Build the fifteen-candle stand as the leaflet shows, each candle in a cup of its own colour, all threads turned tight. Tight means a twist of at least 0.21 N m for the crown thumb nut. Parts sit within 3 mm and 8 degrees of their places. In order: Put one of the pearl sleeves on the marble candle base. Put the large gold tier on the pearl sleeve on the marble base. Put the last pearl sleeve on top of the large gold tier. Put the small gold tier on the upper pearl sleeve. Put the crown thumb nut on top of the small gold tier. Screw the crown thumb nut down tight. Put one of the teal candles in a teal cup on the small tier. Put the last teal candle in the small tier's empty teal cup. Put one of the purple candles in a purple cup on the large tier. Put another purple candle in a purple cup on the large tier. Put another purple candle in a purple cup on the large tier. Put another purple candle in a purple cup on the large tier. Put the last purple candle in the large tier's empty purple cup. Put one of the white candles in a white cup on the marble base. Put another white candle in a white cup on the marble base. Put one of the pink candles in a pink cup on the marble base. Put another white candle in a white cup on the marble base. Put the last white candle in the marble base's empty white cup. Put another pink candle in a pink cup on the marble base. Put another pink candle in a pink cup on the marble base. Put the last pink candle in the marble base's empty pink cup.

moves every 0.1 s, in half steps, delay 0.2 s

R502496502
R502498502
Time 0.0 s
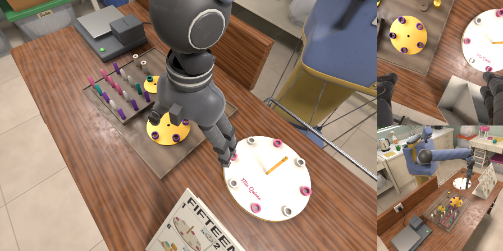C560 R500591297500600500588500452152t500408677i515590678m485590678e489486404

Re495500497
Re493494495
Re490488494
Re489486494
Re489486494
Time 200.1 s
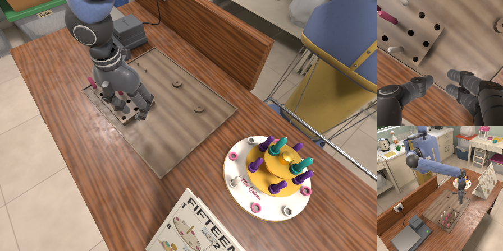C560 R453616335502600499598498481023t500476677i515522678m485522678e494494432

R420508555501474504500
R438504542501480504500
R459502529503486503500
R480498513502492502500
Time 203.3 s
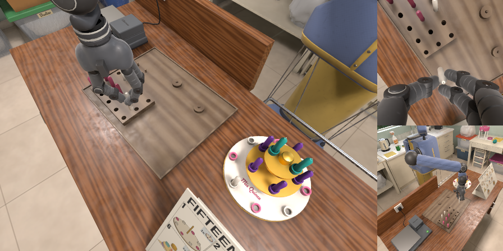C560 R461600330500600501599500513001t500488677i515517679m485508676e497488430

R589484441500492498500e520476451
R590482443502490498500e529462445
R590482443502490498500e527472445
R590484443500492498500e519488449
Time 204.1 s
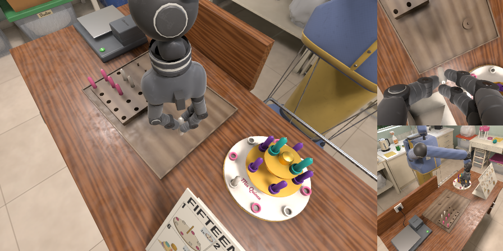C560 R499594305501600502596498527001t500488677i515517679m485508676e506478409

R592484443502492500500e529492438
R590484443500490500500e532490440
R590484443500490498500e532494440
R588484442500492498500
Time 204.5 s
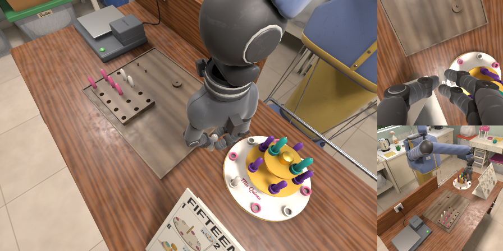C560 R518591292501600503594498533001t500488677i515517679m485508676e513475396

R588484442500492498500
R591486441500490498500
R589492441502490498500
R589498441502492498500e544504431
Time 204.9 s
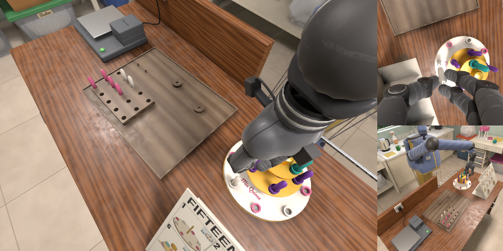C560 R537588279502600503592497540001t500488677i515517679m485508676e520474382

R590508443500492500500
R586522444500492500500
R583538447500492498500
R570558456500492498500
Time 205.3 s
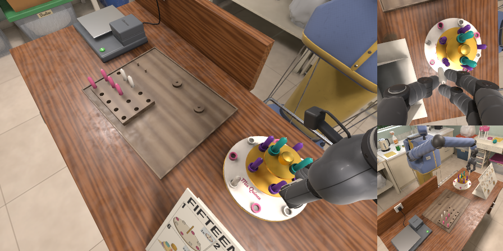C560 R556590266503600505589496545001t500488677i515517679m485508676e530476367

R558574465498494498500
R541588474498496500500e509556455
R525588484498498500500e502554465
R515572493
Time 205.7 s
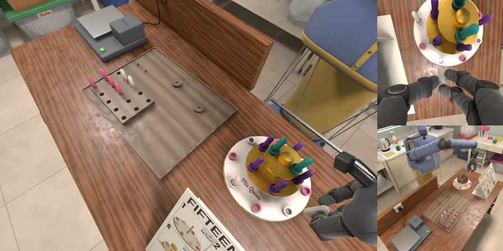C560 R568606258503600505587495549001t500488677i515517679m485508676e535486355

R506546499
R502522502
R502506502
hold
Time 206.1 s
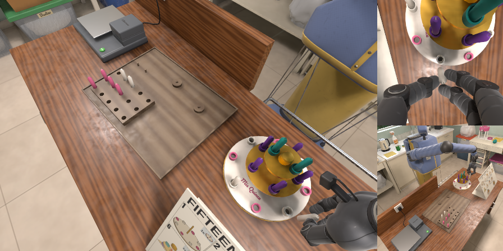C560 R570618257503600505587495550001t500488677i515517679m485508676e534493351

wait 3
R500498502
hold
R500498502
hold
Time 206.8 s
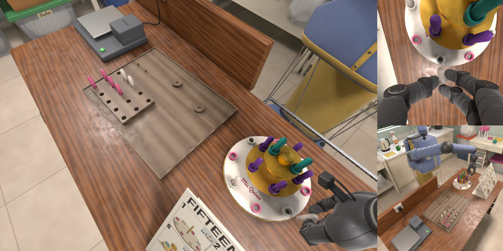C560 R570618257503600504587495550001t500488677i515517679m485508676e534493352

Rt500505498i500491497
hold
R496500511500500498500
R486506530499500496500
R483510534499500496500
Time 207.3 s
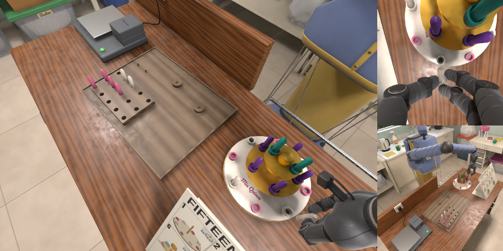C560 R569618258504600504587495550001t500488677i515517679m485508676e533494353

R490512519
R499514504
R504514499
R504514499
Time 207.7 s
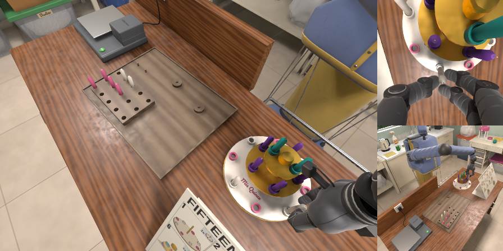C560 R567621262506600504586493550001t500488677i515517679m485508676e528496356

R502514500
R500516502
R502516502
R502512500
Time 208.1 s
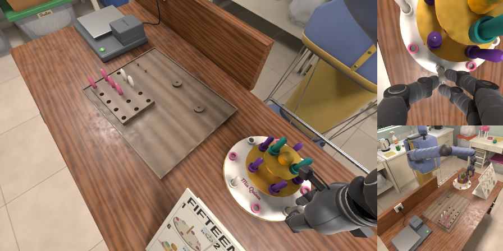C560 R567625262506600504586493550001t500488677i515517679m485508676e527498355

R502504500
hold
hold
hold
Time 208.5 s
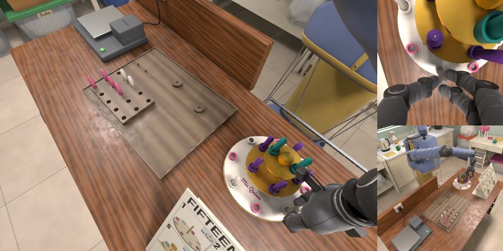C560 R567626262506600504586493550001t500488677i515517679m485508676e527499355

Rt500502499i500495498
R502496500t500499500i500499500
Rt500499500i500502500m500502500
Rt500498500i500503500m500503500
Rt500497499i500504499m500505500
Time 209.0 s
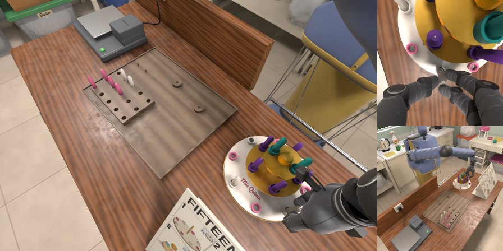C560 R567626262506600504586493550004t500487677i515518679m485508676e527499355

Rt500491500i500507500m500509501
R502492502t500491500i500505500m500510501
R502484502i500501500m500508501
R500466500m500505501e504478507
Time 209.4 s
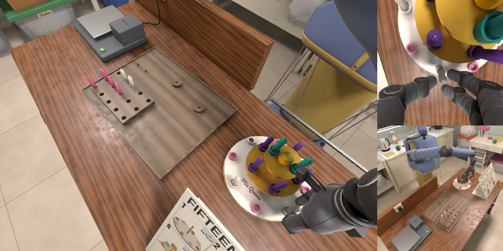C560 R567626262506600504586493550019t500479677i515524679m485516677e527499355

R500446500e506466511
R497422505i500498500e506454519
R492406508m500501500e504448528
R481398516500502500500e500444537
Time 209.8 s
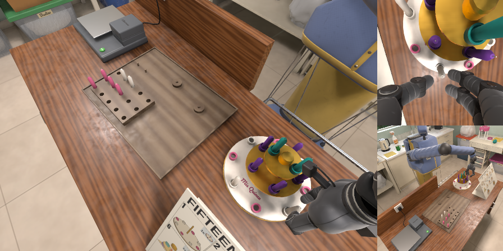C560 R566615263506600503586494550023t500476677i515523679m485521678e528491358

R471404525500504500500e495446544
R451426539502506500500e483458553
R434454553502508500500e469474562
R423484560500510502500
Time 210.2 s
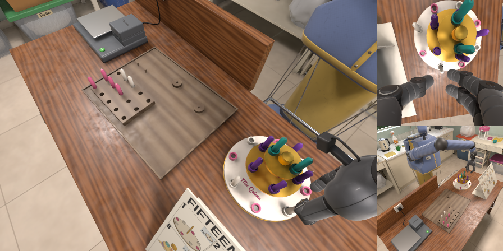C560 R559595268505600503588494547023t500476677i515522679m485522678e527479369

R422506564500510502500
R422514564502510502500
R420516565502510502500
R422516564500510502500e459510564
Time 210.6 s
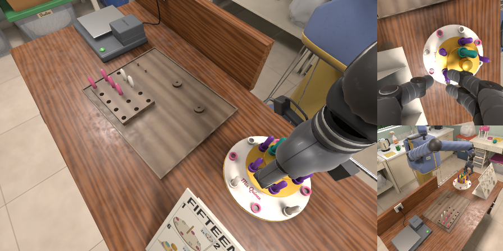C560 R542595282505600502591494541023t500476677i515522679m485522678e517479384

R422516564500510502500e463508564
R422514562500510502500e467510563
R420516563500510502500e467514563
R422516562500510502500e469514562
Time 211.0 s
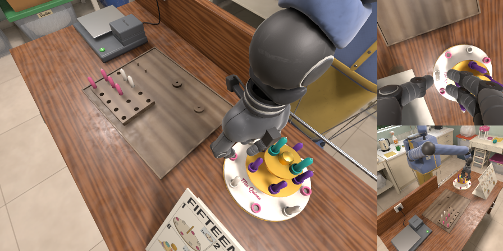C560 R524599296504600502594495534023t500476677i515522679m485522678e508481399

R422516562500510502500e472514559
R422516564500510502500
R420516565501510504500
R422514562501510504500
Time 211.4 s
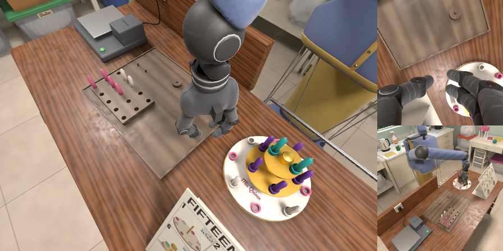C560 R506603310504600502596496526023t500476677i515522679m485522678e502483414

R420514563500512502500e481514555
R420514563500512502500e483514555
R422516564500510502500e483518555
R422516562500510502500e485520552
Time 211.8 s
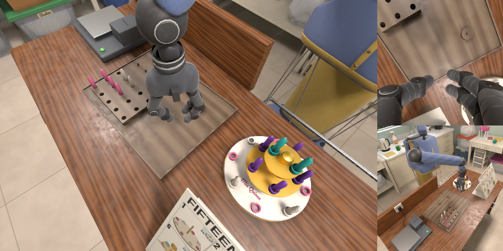C560 R488607325503600501598497518023t500476677i515522679m485522678e498486427

R420514563501510504500e486518550
R420514563501510504500e488518548
R420516563500510502500e489520543
R422516564500510502500e491518543
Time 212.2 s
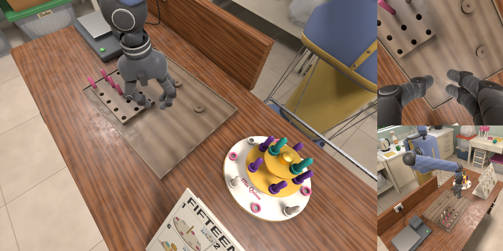C560 R470611339502600501599498511023t500476677i515522679m485522678e495489439

R422514564499510504500
R422514562499510504500
R420516563500510502500
R421514560500510502500
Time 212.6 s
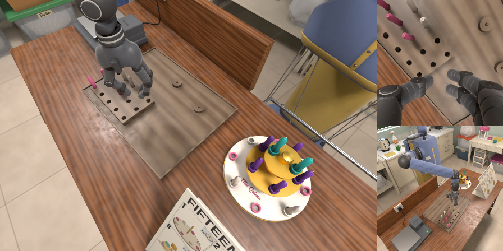C560 R452615353501600500600499503023t500476677i515522679m485522678e493493448

R427514559500510502500e494518520
R443510547501508504500
R463504529501506504500
R483500514
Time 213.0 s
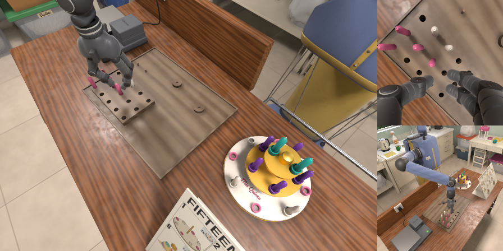C560 R436619365501600500600499496023t500476677i515522679m485522678e492497453

hold
hold
R504496499
hold
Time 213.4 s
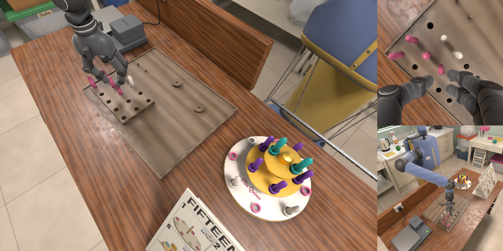C560 R434619367500600500600500495023t500476677i515522679m485522678e492497454

hold
R504496499
hold
R504494499
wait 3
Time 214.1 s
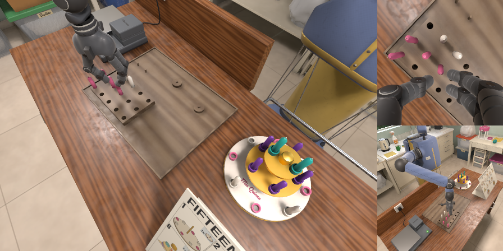C560 R434619367500600500600500495023t500476677i515522679m485522678e492497454

R502520498e490532500
R502542498t500504500i500495499m500496500e482556504
R500548502t500505500i500494499
R502538500t500505500i500494500m500496500
R504518499t500505500i500495500m500495500
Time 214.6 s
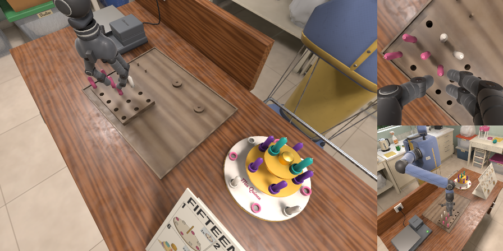C560 R434625367500600500600500495019t500478677i515519678m485520678e490504455

Rt500505500i500495500
R504496499t500505500i500495500m500495500
Rt500500499i500500499m500495500
Rt500499499i500500499m500495500
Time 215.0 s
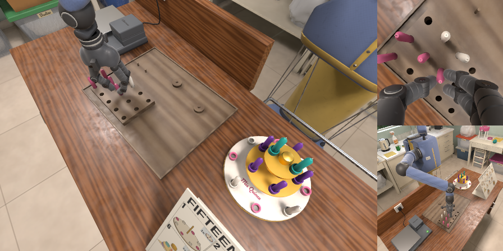C560 R434629367500600501600500495009t500484677i515515679m485515678e489506455

Rm500495500
Rt500501500i500499500m500501500
R504492499t500504499i500497499m500499499
R504476499t500507498i500495498m500498498
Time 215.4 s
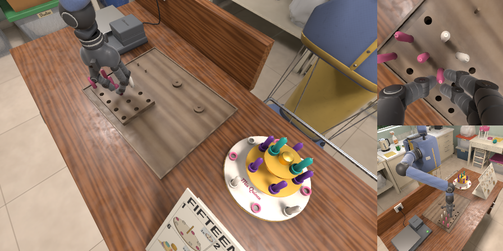C560 R434629367500600500600500495007t500483676i515515678m485509678e489506455

R504458499
R505442497i500494498m500498499
R512434489
R534436468500502500500m500499500
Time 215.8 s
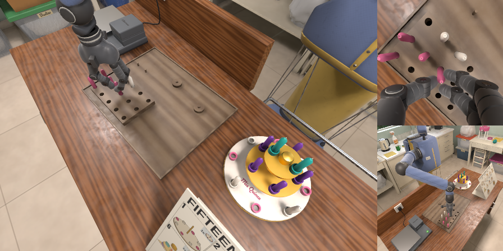C560 R434624367500600500600500495003t500486676i515515678m485508676e490502456

R556446449500504498500e506476472
R571466433500504498500e504482460
R576488428502506498500e500496455
R576500428502506498500e497506451
